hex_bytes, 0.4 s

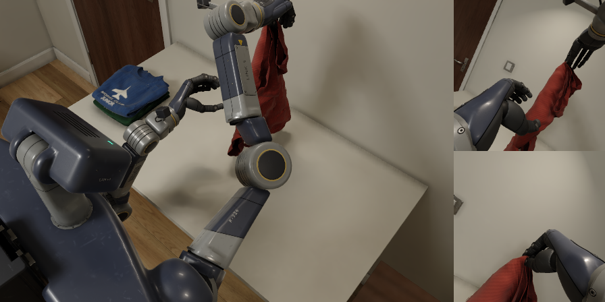R 123 574 897, 37 83 43, 53 -56 63, 0, tips 15 40 126, 22 52 126, 5 52 126, -13 47 122, -27 49 109. L -22 743 815, 94 24 23, 12 41 -90, 51, tips 15 -14 124, 21 -80 125, 4 -80 125, -13 -81 122, -27 -83 109. Base. Camera 1897, 0 77 64, 100 0 0

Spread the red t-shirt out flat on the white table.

800800800800800800FFF80080080080080080080080080080080080080080080091481C95684C81962C75C800800800800800800800800800800800800800800800800800800
